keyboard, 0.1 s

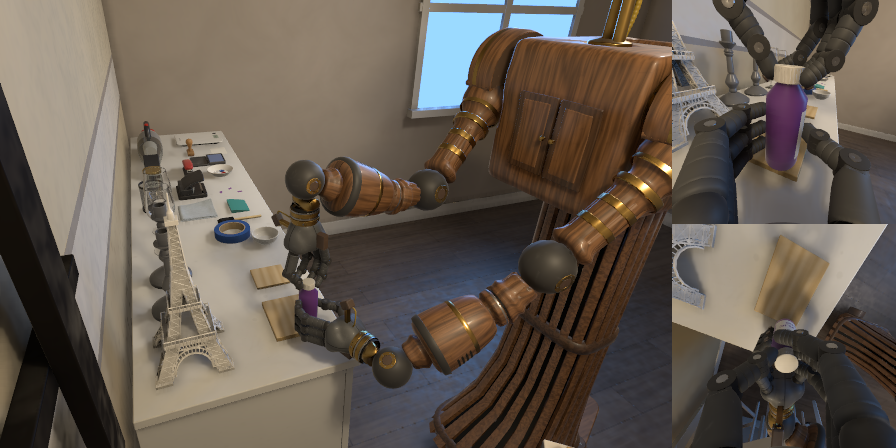R -49 558 785, 0 100 0, 62 0 78, 16, tips 0 -16 144, 23 -2 142, 0 19 146, -23 16 147. L -35 626 775, -70 0 71, 71 0 70, 35, tips 0 26 145, 23 -26 146, 0 -26 147, -23 -26 147. Camera 707, 2 47 88, 100 -3 0

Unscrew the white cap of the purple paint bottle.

R> s1 q2 x15 L> x15
